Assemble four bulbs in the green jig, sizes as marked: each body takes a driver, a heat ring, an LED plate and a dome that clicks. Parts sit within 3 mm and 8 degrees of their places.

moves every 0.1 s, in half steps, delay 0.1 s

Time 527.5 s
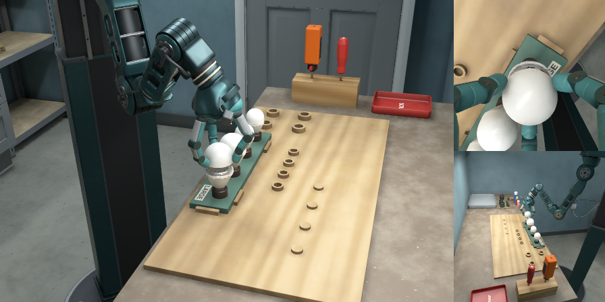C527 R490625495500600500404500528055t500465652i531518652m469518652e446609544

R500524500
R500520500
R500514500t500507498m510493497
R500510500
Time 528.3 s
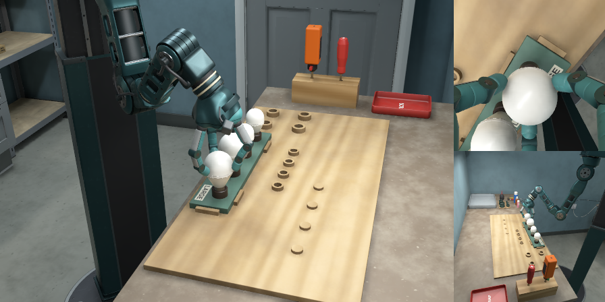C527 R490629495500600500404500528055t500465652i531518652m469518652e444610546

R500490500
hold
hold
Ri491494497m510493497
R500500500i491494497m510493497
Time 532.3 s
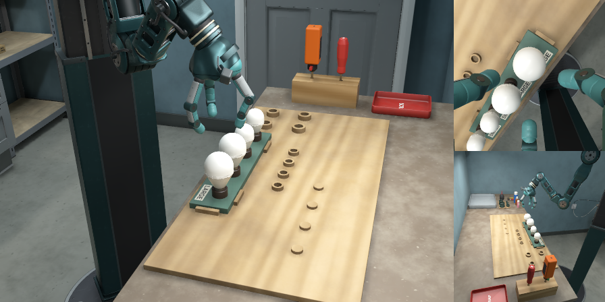C527 R490605495500600500404500528071t500456652i538522652m462522652e444585546

hold
hold
hold
hold
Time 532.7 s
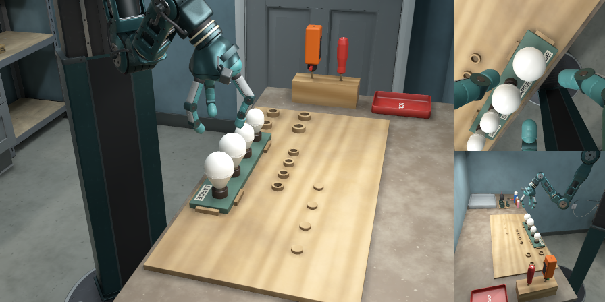C527 R490605495500600500404500528071t500456652i538522652m462522652e444585546

done
